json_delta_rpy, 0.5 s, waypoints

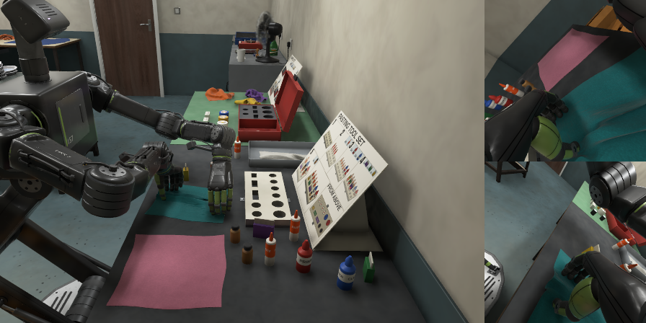R 340 37 15, 1 0 -100, 7 100 0, 44, tips 15 19 124, 21 77 125, 4 78 125, -13 78 122, -28 80 110. L 515 -34 15, 3 0 -100, 7 100 0, 54, tips 15 -11 124, 21 -82 125, 4 -79 125, -13 -79 121, -28 -81 110. Base. Camera 584 -949 620, 1 90 -44, 100 0 2

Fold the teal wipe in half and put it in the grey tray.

{"right": {"position": {"x": 0.3, "y": 2.9, "z": -3.1}, "rotation": {"roll": -0.2, "pitch": 0.1, "yaw": -0.1}, "grip": 0.77, "thumb": {"thumb_x": 0.0, "thumb_y": -18.6, "thumb_z": -0.1}, "index": {"index_x": -0.2, "index_y": 13.6, "index_z": -1.1}, "middle": {"middle_x": -0.1, "middle_y": 11.0, "middle_z": -0.3}, "ring": {"ring_x": 0.0, "ring_y": 7.1, "ring_z": 0.0}, "little": {"little_x": 0.9, "little_y": 6.5, "little_z": 0.0}}, "left": {"position": {"x": -1.0, "y": -5.3, "z": -3.2}, "rotation": {"roll": -0.5, "pitch": 0.1, "yaw": 0.0}, "grip": 0.69, "thumb": {"thumb_x": 0.0, "thumb_y": 5.9, "thumb_z": 0.0}, "index": {"index_x": 0.0, "index_y": -7.8, "index_z": -0.1}, "middle": {"middle_x": 0.0, "middle_y": -6.8, "middle_z": -0.1}, "ring": {"ring_x": 0.0, "ring_y": -6.2, "ring_z": 0.0}, "little": {"little_x": -0.1, "little_y": -5.6, "little_z": 0.0}}, "base": {"forward": 0.2, "left": 0.1, "turn_left": 0.0}}
